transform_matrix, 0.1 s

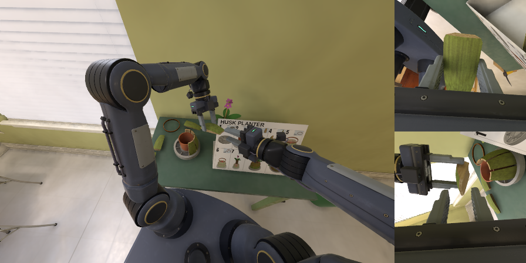R 358 16 333, 44 78 -44, -22 -38 -90, 32. L 410 108 287, -39 -40 -83, 82 -56 -11, 47. Base. Camera 42 26 737, 57 21 -80, 35 -94 0
right matrix: 0.869 -0.219 0.444 0.358 -0.495 -0.377 0.783 0.016 -0.004 -0.900 -0.435 0.333; gripper: 0.032
left matrix: 0.419 0.822 -0.386 0.410 0.727 -0.558 -0.400 0.108 -0.544 -0.113 -0.832 0.287; gripper: 0.047
base: 0.000 0.000 0.000

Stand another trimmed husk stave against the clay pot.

right matrix: 0.873 -0.219 0.437 0.366 -0.488 -0.387 0.782 0.029 -0.002 -0.896 -0.444 0.324
left matrix: 0.420 0.822 -0.384 0.410 0.727 -0.558 -0.400 0.108 -0.543 -0.112 -0.832 0.287; gripper: 0.038
